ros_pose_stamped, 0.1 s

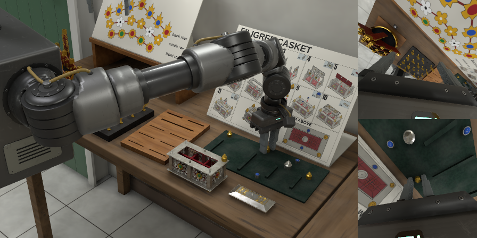R 667 -279 20, 0 0 -100, -99 11 0, 22. L 536 318 287, 0 0 -100, 64 -77 0, 110. Base. Camera -223 -975 788, 54 66 -52, 78 -63 1
right_pose: {position: {x: 0.6674, y: -0.2790, z: 0.0198}, orientation: {x: 0.667, y: -0.745, z: -0.002, w: 0.000}}
right_gripper: {position: 0.0220}
left_pose: {position: {x: 0.5355, y: 0.3183, z: 0.2874}, orientation: {x: 0.940, y: 0.340, z: 0.000, w: 0.002}}
left_gripper: {position: 0.1100}
base: {forward: 0.0000, left: 0.0000, turn_left: 0.000}

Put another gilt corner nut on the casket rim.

right_pose: {position: {x: 0.6671, y: -0.2799, z: 0.0195}, orientation: {x: 0.667, y: -0.745, z: -0.002, w: 0.000}}
right_gripper: {position: 0.0000}
